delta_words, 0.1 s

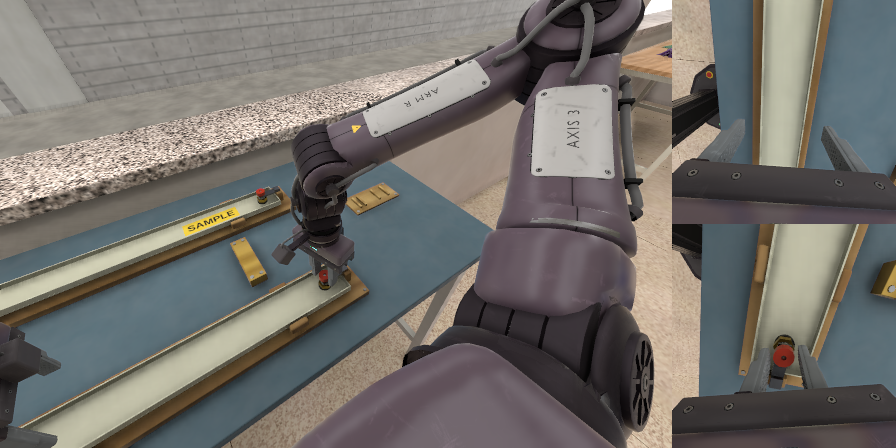R -23 471 326, 0 100 0, -80 0 61, 33. L -379 411 85, 0 100 0, -56 0 83, 92. Base. Camera 525, 0 70 71, 100 0 0

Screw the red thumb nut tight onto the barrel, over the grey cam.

R right 1 down 1 ccw 28 L right 0
